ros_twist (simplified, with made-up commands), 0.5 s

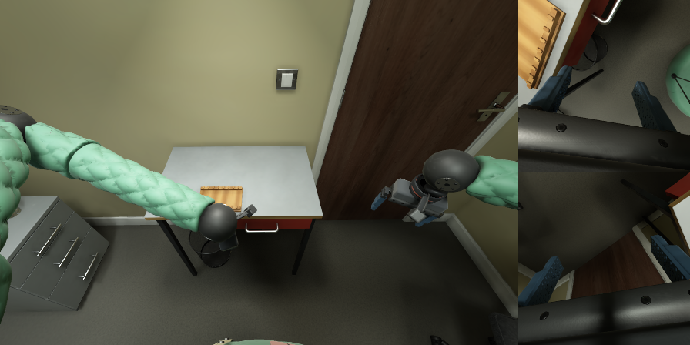R 478 -400 992, 14 0 -99, 41 91 6, 110. L 476 91 889, 38 0 -93, -88 -31 -36, 76. Base. Head 0 46. Camera 141 -4 1516, 69 0 -72, 0 -100 0

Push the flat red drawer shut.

right_twist: {linear: {x: 0.000, y: 0.001, z: 0.000}, angular: {x: 0.00, y: 0.00, z: 0.00}}
right_gripper: {position: 0.110}
left_twist: {linear: {x: -0.016, y: 0.087, z: 0.039}, angular: {x: -0.04, y: 0.09, z: 0.12}}
left_gripper: {position: 0.085}
cmd_vel: {linear: {x: 0.000, y: 0.000}, angular: {z: -0.002}}
head: {pan: 0.00, tilt: 0.00}
